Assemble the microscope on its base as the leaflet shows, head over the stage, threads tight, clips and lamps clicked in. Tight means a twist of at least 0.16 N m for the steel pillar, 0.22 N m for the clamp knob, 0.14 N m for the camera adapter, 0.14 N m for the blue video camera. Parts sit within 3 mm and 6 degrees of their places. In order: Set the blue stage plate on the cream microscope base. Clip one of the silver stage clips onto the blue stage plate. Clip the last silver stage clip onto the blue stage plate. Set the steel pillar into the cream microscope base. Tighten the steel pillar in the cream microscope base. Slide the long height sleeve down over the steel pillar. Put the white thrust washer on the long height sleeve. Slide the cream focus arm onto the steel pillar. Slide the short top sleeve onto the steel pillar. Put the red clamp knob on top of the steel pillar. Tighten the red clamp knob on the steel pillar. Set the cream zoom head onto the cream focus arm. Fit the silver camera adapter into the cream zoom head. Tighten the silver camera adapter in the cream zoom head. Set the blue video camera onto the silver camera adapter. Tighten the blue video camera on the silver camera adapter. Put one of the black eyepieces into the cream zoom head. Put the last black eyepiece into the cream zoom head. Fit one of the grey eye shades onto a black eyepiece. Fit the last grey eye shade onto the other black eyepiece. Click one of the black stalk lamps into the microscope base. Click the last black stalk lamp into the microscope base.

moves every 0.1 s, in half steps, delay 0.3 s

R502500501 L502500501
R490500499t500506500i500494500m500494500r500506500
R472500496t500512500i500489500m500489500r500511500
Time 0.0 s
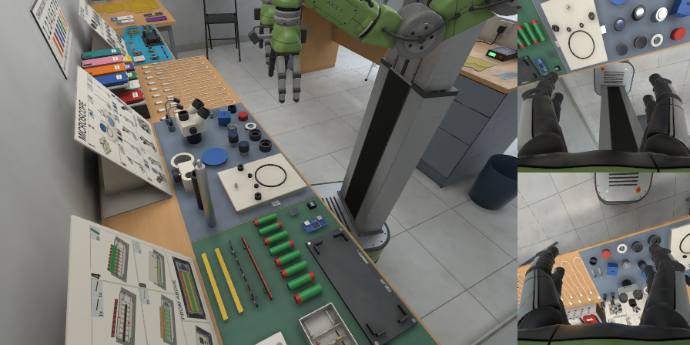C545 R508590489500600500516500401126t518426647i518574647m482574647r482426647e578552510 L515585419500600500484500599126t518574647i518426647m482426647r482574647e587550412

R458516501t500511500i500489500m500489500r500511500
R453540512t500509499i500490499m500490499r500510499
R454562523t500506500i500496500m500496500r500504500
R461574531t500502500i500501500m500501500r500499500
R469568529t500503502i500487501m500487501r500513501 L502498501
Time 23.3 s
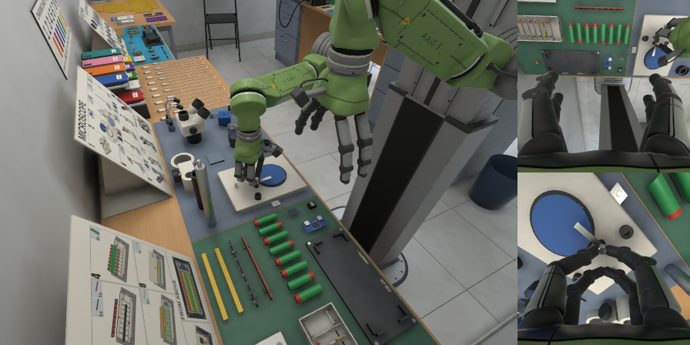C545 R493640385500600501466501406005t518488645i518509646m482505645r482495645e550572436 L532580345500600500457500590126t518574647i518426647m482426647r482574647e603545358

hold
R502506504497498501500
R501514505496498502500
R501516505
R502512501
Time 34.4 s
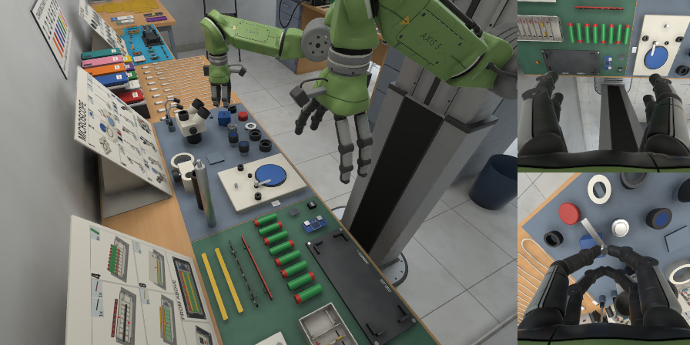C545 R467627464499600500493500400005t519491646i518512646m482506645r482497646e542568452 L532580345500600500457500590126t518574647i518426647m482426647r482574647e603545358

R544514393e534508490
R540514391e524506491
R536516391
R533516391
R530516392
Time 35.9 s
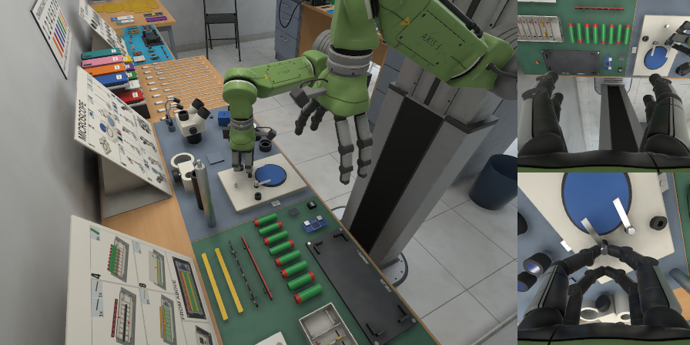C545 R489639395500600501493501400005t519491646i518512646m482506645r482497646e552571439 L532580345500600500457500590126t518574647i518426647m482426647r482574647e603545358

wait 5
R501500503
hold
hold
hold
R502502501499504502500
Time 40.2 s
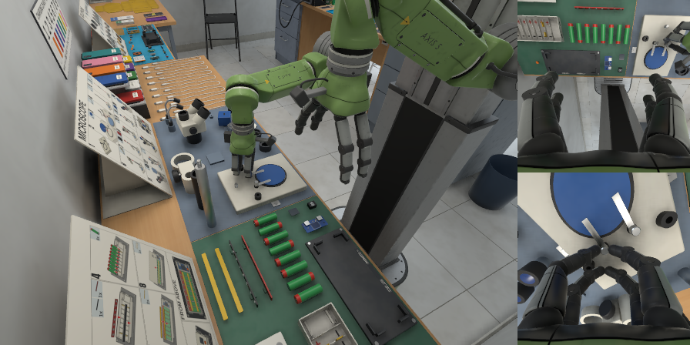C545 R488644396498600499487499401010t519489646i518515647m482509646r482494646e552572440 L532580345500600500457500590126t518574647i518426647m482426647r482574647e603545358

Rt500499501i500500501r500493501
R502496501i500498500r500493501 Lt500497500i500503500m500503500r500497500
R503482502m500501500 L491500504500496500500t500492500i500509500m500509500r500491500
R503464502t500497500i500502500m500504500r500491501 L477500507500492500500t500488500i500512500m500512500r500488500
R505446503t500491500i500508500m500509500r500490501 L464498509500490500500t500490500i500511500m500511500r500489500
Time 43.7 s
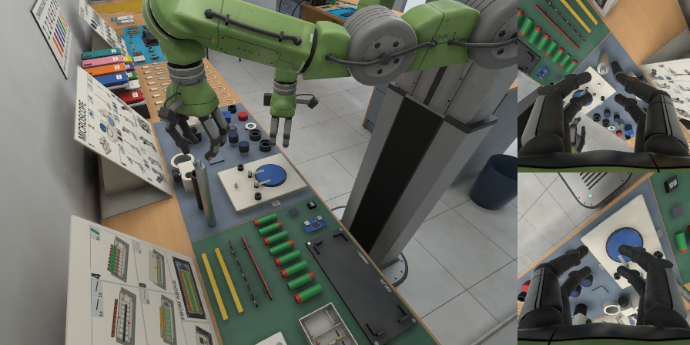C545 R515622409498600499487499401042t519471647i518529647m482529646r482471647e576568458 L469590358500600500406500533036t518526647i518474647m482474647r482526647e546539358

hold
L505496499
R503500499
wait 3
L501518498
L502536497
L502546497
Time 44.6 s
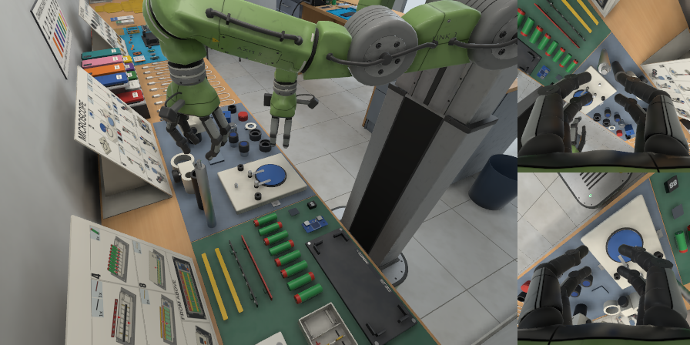C545 R515622409498600499487499401042t519471647i518529647m482529646r482471647e576568458 L470590358500600500406500533036t518526647i518474647m482474647r482526647e546539358

L501544498
L503540499
R503498499 L504532500
L504518500
L503506499
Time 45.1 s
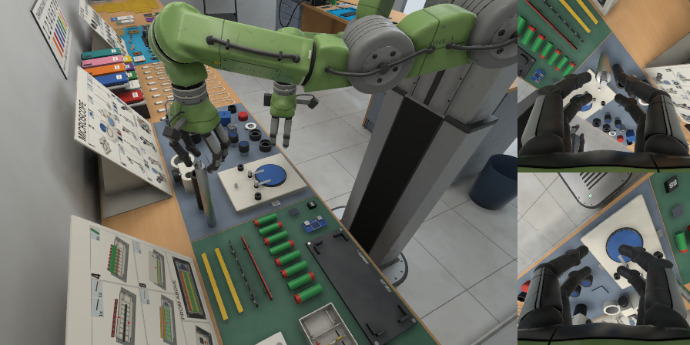C545 R515622409498600499487499401042t519471647i518529647m482529646r482471647e576568458 L469600358500600500406501533036t518526647i518474647m482474647r482526647e546543358

hold
Lt500497500i500503500m500503500r500497500
Lt500495500i500505500m500505500r500494500
Lt500495500i500506500m500505500
Lt500495500i500506500m500506500r500494500
Lt500495500i500506500m500506500r500494500
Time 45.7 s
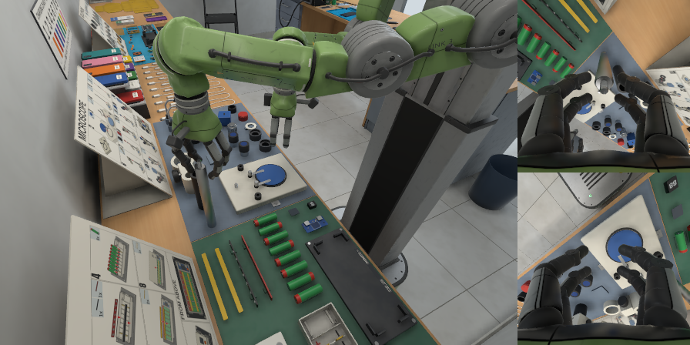C545 R515622409498600499487499401042t519471647i518529647m482529646r482471647e576568458 L469604358500600500406500533035t518526647i518475647m482475647r482525647e547544358

Lt500495500i500506500m500506500r500494500
Lt500500499i500501500m500506500r500494500
Li500500499m500506500r500494500
Lm500506500r500494500
Lm500506500r500494500
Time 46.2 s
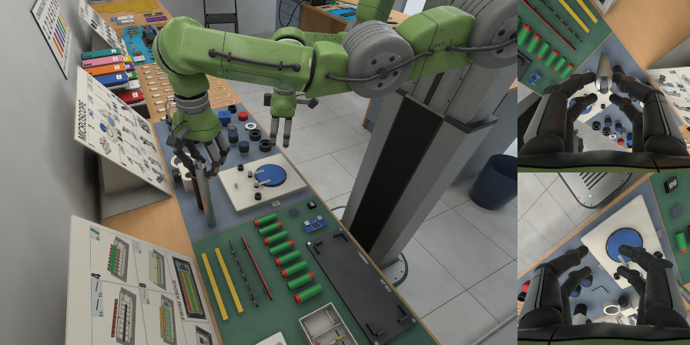C545 R515622409498600499487499401042t519471647i518529647m482529646r482471647e576568458 L469604358500600500406500533022t518519647i518481648m482483647r482516647e547544358

Lt500501501m500506500r500494500
Lt500501500m500504499r500497499
Lt500490496i500517494m500515492r500485492
Lt500477491i500532485m500529482r500471482
Lt500471485i500540476m500537472r500463472
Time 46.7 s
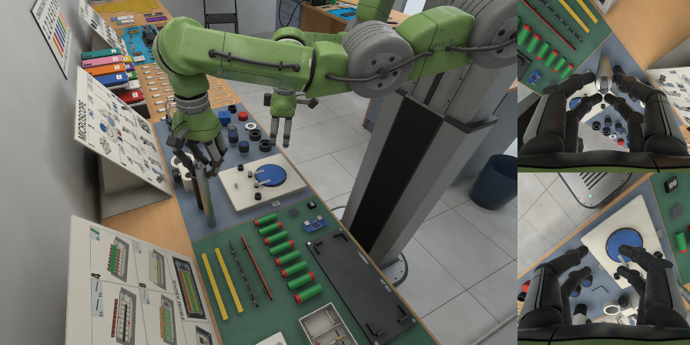C545 R515622409498600499487499401042t519471647i518529647m482529646r482471647e576568458 L469604358500600500406500533024t518520646i518480647m482492647r482508647e547544358

Lt500472486m500536474r500464474
hold
Lt500479490i500532483m500529481r500471481
Lt500485494i500524489m500521488r500479488
Lt500488496i500519493m500517492r500483492
L503492499i500519492r500483491
L503488499m500517491
L502478501t500486494i500521490m500519489r500481489
L503466502500498500500t500483492i500525488m500523486r500477486
L505456508500492500500t500480491i500529486m500527484r500473484
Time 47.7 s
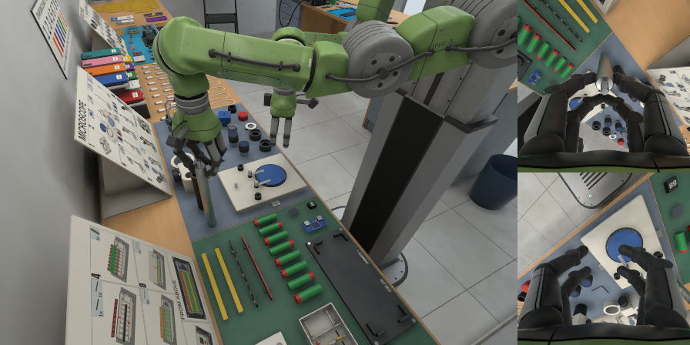C545 R515622409498600499487499401042t519471647i518529647m482529646r482471647e576568458 L470604358500600500406500533019t518518646i518483646m482495646r482505646e547544358

L510450515500486500500t500477490i500533483m500530481r500470481
L513448529500476500500t500475487i500536479m500533477r500467477
L520454545500466500500t500473486i500539477m500536474r500464474
L526464561500456500500
L531472573498450499500i500539476
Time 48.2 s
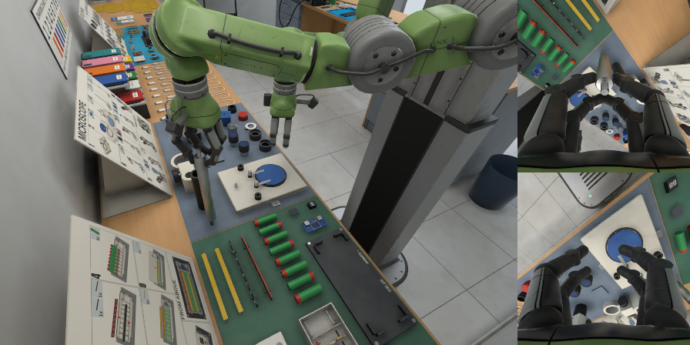C545 R515622409499600499487499401042t519471647i518529647m482529646r482471647e576568458 L470595359500600500404500528018t518518646i518483646m482495645r482505645e547542359

L532482578499448497500
L531494575501450498500
L527506563500454500500
L524514550500462500500
L517516534500472500500
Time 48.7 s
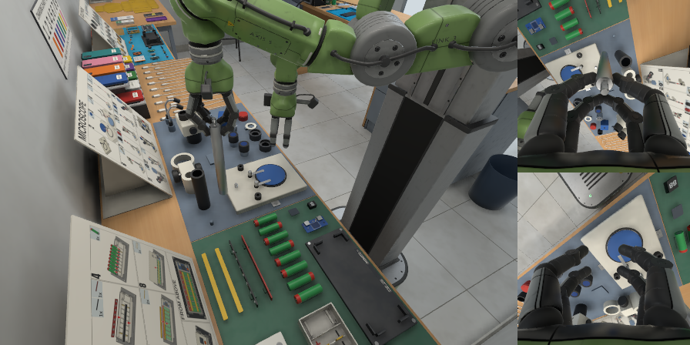C545 R515622409499600499487499401042t519471647i518529647m482529646r482471647e576568458 L476587376500600500401500489018t518517646i518484646m482495645r482504645e551543366

L510516518500482500500
L506514506
L503506502500498500500
hold
L503498499
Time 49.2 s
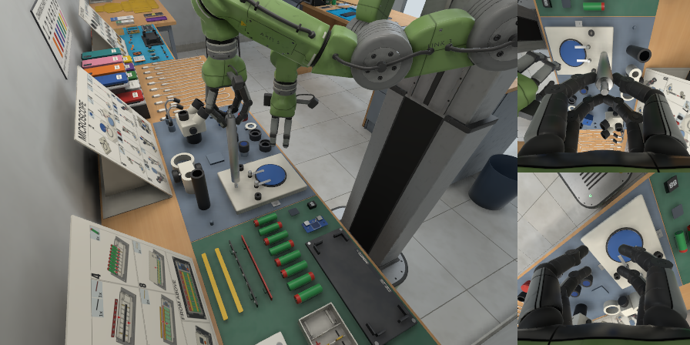C545 R515622409499600499487499401042t519471647i518529647m482529646r482471647e576568458 L481591387500600500409500458018t518517646i518484646m482495645r482504645e554548370

L503498499500500500500
hold
hold
hold
hold
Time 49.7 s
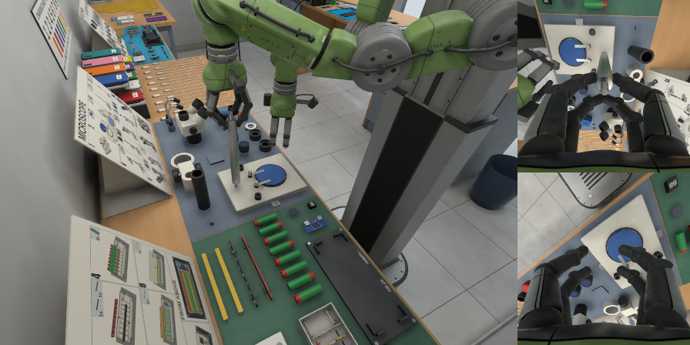C545 R515622409499600499487499401042t519471647i518529647m482529646r482471647e576568458 L481593388500600500410500457018t518517646i518484646m482495645r482504645e554548370

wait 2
L503498499
L504500498
L502502497
L502506497
L502508497
L504506498
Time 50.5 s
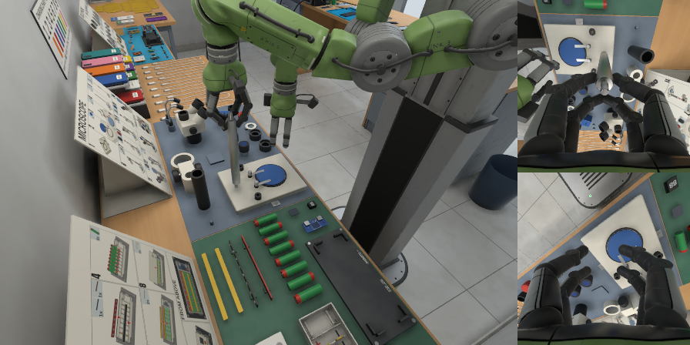C545 R515622409499600499487499401042t519471647i518529647m482529646r482471647e576568458 L481593388500600500410500457018t518517646i518484646m482495645r482504645e554549370

L503502499
L503504499
hold
hold
L504502498
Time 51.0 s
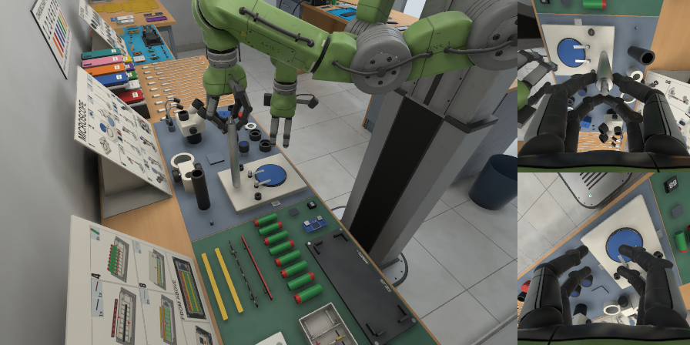C545 R515622409498600499487499401042t519471647i518529647m482529646r482471647e576568458 L481595387500600500410500457018t518517646i518484646m482495645r482504645e554549370

L504500498
L504496498
L503494499
L502492501
L501492503
hold
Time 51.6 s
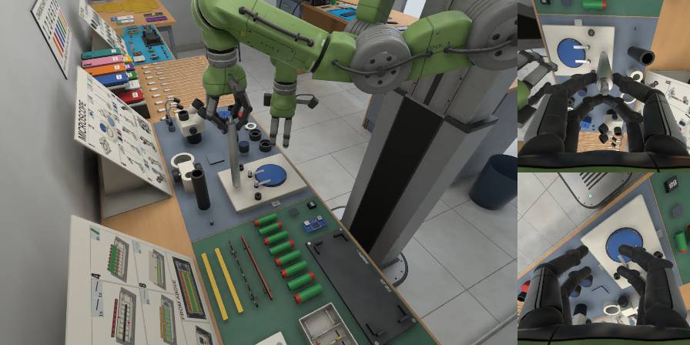C545 R515622409499600499487499401042t519471647i518529647m482529646r482471647e576568458 L481595387500600500410500457018t518517646i518484646m482495645r482504645e554549370

L502498501
L503502499
L503504499
hold
L503498499
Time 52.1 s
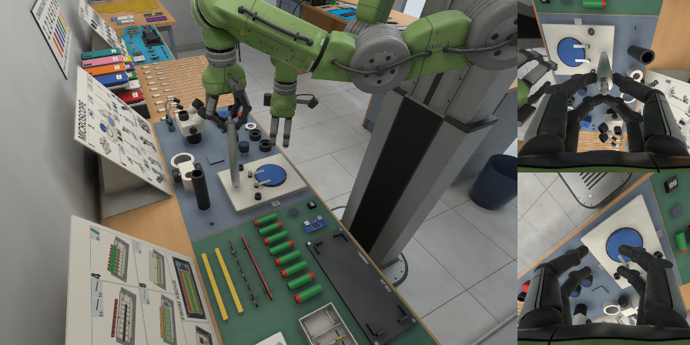C545 R515622409498600499487499401042t519471647i518529647m482529646r482471647e576568458 L481595388500600500410500457018t518517646i518484646m482495645r482504645e554549370

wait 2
L504498500
L504502500
L504504500
L504502500500508500500
L510500503500548500500
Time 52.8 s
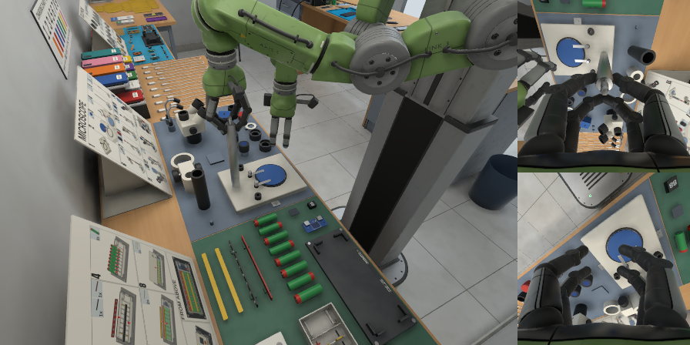C545 R515622409499600499487499401042t519471647i518529647m482529646r482471647e576568458 L481596388500600500410500457018t518517646i518484646m482495645r482504645e554550370

L517500503500592500500
L521500501500616500500
L520500498500620500500
L520500494500620500500
L518500490500620500500
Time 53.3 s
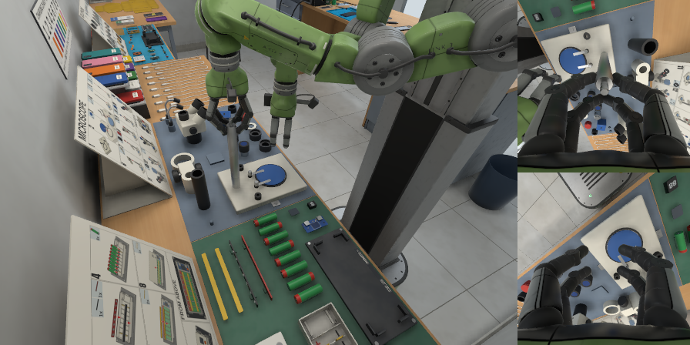C545 R515622409498600499487499401042t519471647i518529647m482529646r482471647e576568458 L482597388500600500401500490018t519517646i518484646m482495645r482504645e556550370

L514500488500620500500
L514498485499620497500
L509498485499618497500
L506500483500620500500
L501498482502620501500
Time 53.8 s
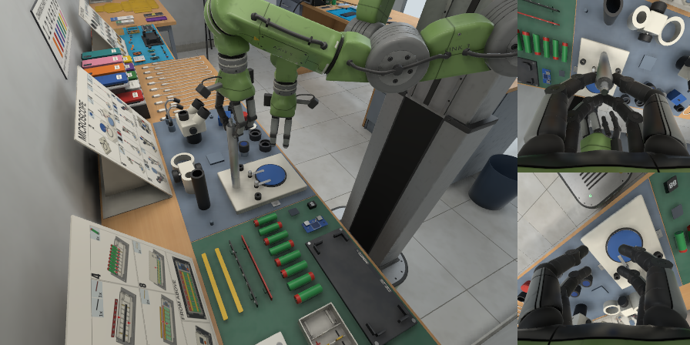C545 R515622409499600499487499401042t519471647i518529647m482529646r482471647e576568458 L486597386500600500446500584018t519517646i518483646m482495645r482504645e561548369

L499498483500612500500
L499494490500572500500
L502490497500526500500
hold
L504490500
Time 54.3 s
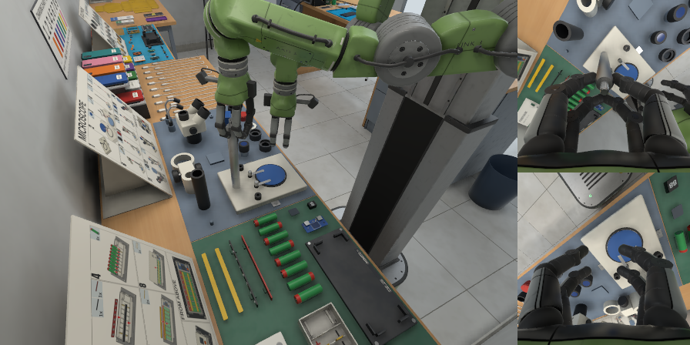C545 R515622409499600499487499401042t519471647i518529647m482529646r482471647e576568458 L487597381500600500549500587018t519517646i518483646m482495645r482504645e562543367

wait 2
L504492500t500486494i500522491m500520489r500480489
Lt500501500i500501500m500501500r500499500
Li500499500m500499500r500501500
Lt500502500m500499500r500501500
Lt500502500i500500499m500499499r500501499
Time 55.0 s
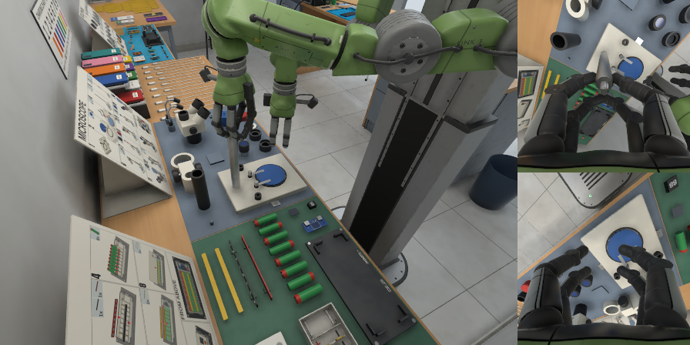C545 R515622409499600499487499401042t519471647i518529647m482529646r482471647e576568458 L486597381501600499559500581019t519517646i518483647m482495646r482505646e562542367

Lt500503500i500500499m500498499r500502499
Lt500508500i500494499m500488500r500512500
L501500498t500506501i500493500m500484501r500516501
Lt500503501i500495500r500514501
Lt500499500i500500501
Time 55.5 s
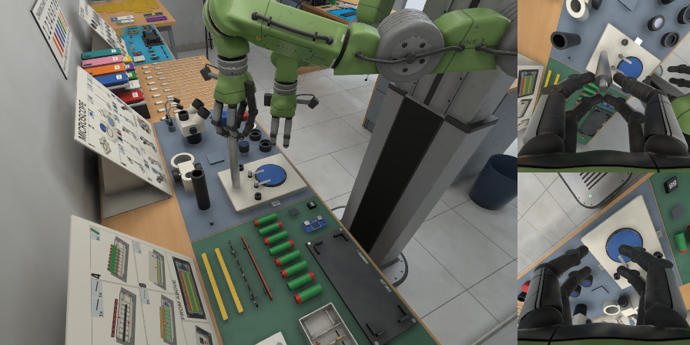C545 R516622409498600499487499401042t519471647i518529647m482529646r482471647e576568458 L487596381500600500558500581026t519521646i518479647m482491645r482508645e562542367

L505498503500474500500i500502500m500497500
L508500510500428500500
L508500514500394500500
L506500518500382500500
L501500517500382500500
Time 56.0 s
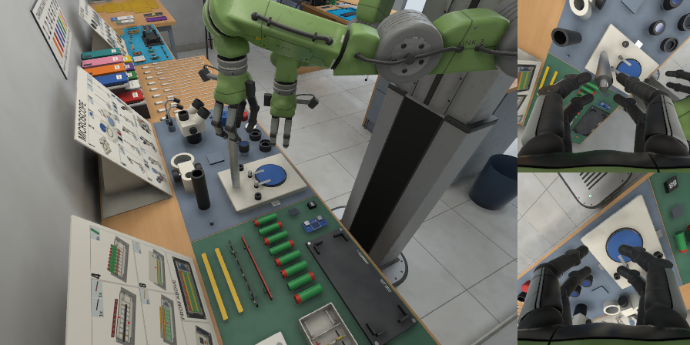C545 R515622409498600499487499401042t519471647i518529647m482529646r482471647e576568458 L487596381500600500546500589034t519525646i518475647m482476647r482524647e562543367

L497502517500382500500
L493500515500382500500
L490500513499380502500
L487500511499380502500
L487500506500382500500
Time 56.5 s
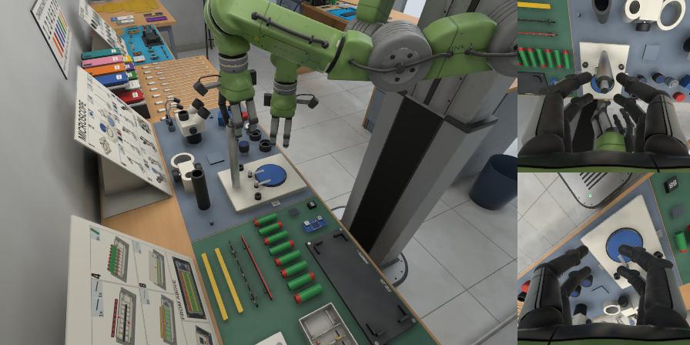C545 R515622409498600499487499401042t519471647i518529647m482529646r482471647e576568458 L487597386501600500445500583034t519525646i518475647m482476646r482524647e561547368

L485498502500382500500
L485498498500380500500
L484498495499380502500
L486498492499382502500
L489498487500382500500
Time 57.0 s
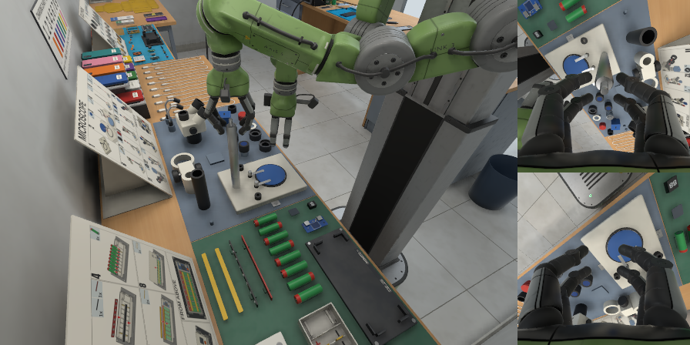C545 R515622409498600499487499401042t519471647i518529647m482529646r482471647e576568458 L482597388501600500401501489034t519525646i518475647m482476646r482524647e556550370

L493498484500382500500
L494498482499382502500
L499498483499380502500
L504500482500382500500
L507500481500382500500
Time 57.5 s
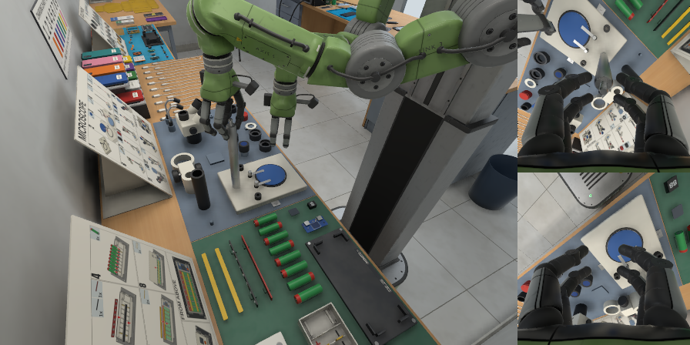C545 R515622409498600499487499401042t519471647i518529647m482529646r482471647e576568458 L479597385500600500464500407034t519525646i518475647m482476646r482524647e552551370

L510498483500382500500
L514498485499382502500
L517498487499382502500
L520500491500382500500
L519498495500382500500
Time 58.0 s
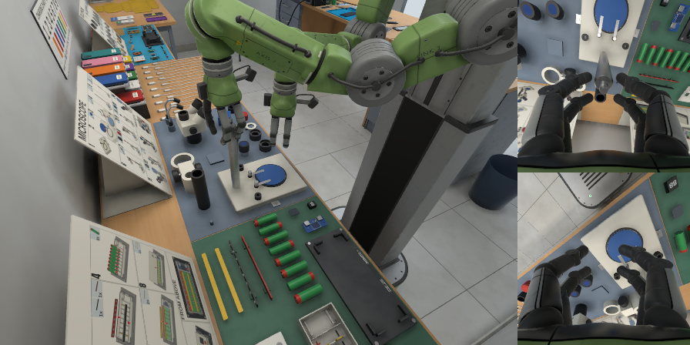C545 R515622409498600499487499401042t519471647i518529647m482529646r482471647e576568458 L479597380500600500566500425034t519525646i518475647m482476646r482524647e552554368

L520498498500382500500
L516498500500408500500t500495500i500506500m500505500r500495500
L509500501500454500500t500490500i500510500
L504498500500488500500i500505500m500505500r500495500
Lt500496500i500505500m500505500r500495500
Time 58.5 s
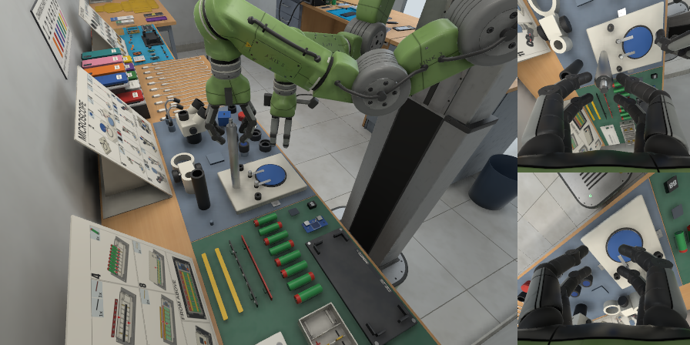C545 R515622409498600499487499401042t519471647i518529647m482529646r482471647e576568458 L484597379500600500598500522033t519525646i518475647m482476646r482524647e556559367

Lt500502500i500501499m500505500r500495500
Lt500494498i500509497m500507498r500493498
Lt500483493i500523490m500519491r500481491
Lt500475488i500534482m500529483r500471483
L498498499500526500500m500522487r500477487
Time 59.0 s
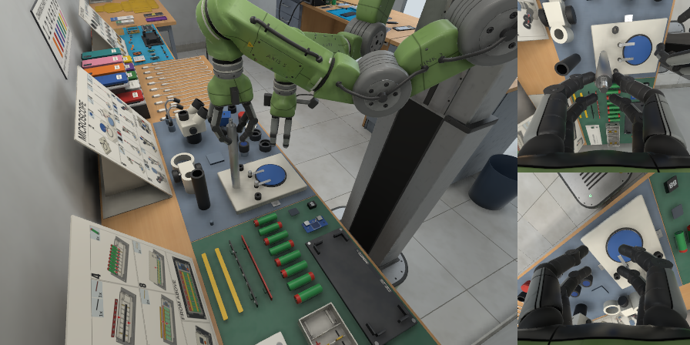C545 R515622409498600499487499401042t519471647i518529647m482529646r482471647e576568458 L484597379500600500594500533022t519519647i518481647m482484646r482516647e556559367

L491498499500574500500t499478490i500532485m500516492r500484492
L486500501500608500500t499479491i500530486m500515493r500485493
L485500502502618501500t500480491m500514493r500486493
L486500508502620501500t500481492i500528487m500513494r500487494
L488500512500622500500t500482492i500527488m500512494r500488494
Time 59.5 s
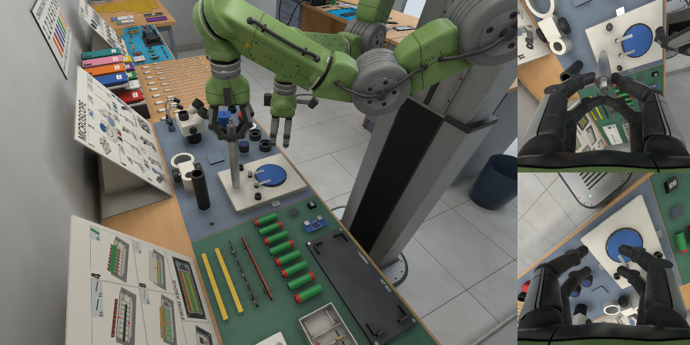C545 R515622409498600499487499401042t519471647i518529647m482529646r482471647e576568458 L483597379501600499600499499018t518516646i518482646m482495641r482505642e555558367

L492502514500622500500t500482493i500526489m500511495r500489495
L495502516500620500500t500483493i500525489m500510495r500490495
L499502518500620500500i500524490
L503502518500620500500t500484494m500509496r500491496
L507502519500620500500i500523491
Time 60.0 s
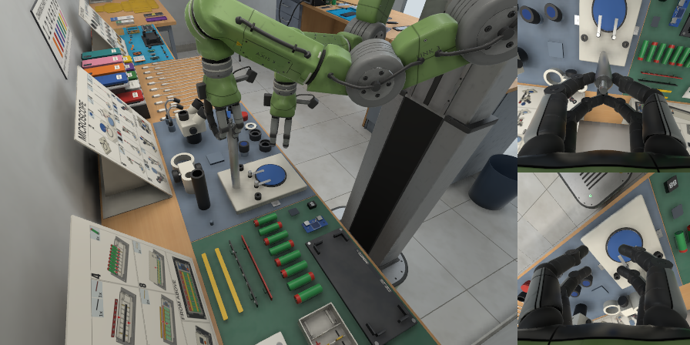C545 R515622409498600499487499401042t519471647i518529647m482529646r482471647e576568458 L479597381500600500544500410018t519517646i518482646m482494642r482505642e552554368

L511502516500620500500m500508496r500492496
L515502514500620500500
L519502511500620500500t500485494i500522491m500507496r500493496
L521502508501622498500i500521492m500506497r500493497
L524502503501622498500t500486494r500494497
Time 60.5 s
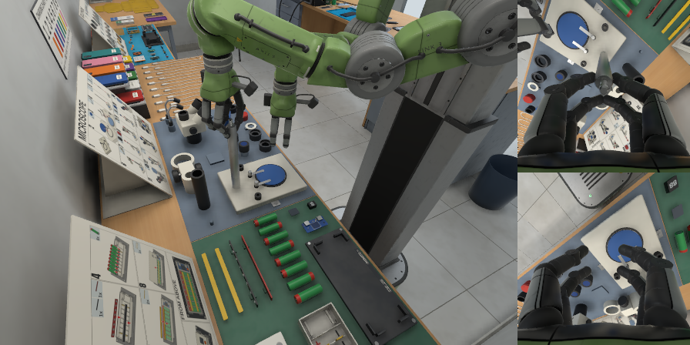C545 R515622409499600499487499401042t519471647i518529647m482529646r482471647e576568458 L479598386500600500440500420019t519517646i518482647m482494642r482506642e552552370

L523502500500620500500
L522502495500618500500
L522500490501620498500
Re500502500 L520500486501620498500e520484491
L515502483500620500500
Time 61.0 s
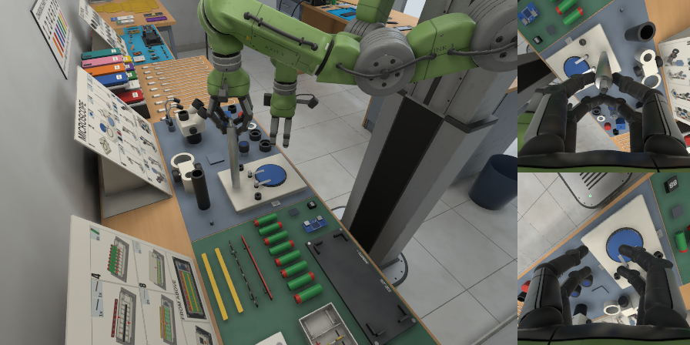C545 R515622409499600499487499401042t519471647i518529647m482529646r482471647e576568458 L483598388500600500402500519019t519517646i518482647m482494642r482506642e556551370

L511500481500620500500t500484494i499521491m500507497r500492497
L510500480500620500500
L504500479501620498500
L499500478501622498500t500492497i500511496m500504498r500496498
L495500481500622500500t500500499i500501500m500501500r500501500
